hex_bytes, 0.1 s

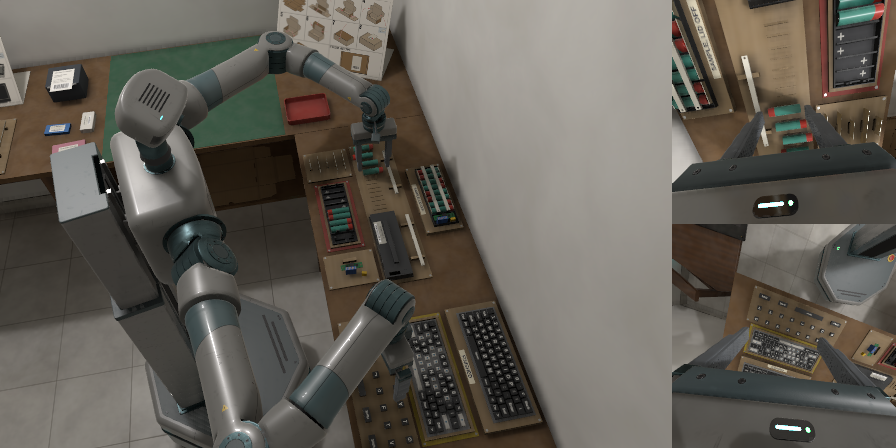R 59 1141 485, 0 100 0, -38 0 93, 128. L 66 1344 1238, 0 100 0, -99 0 -17, 76. Base. Camera 2191, -3 80 60, 100 4 0

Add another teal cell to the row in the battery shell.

8008008008008008000007FC7FE82A800800800682800800800
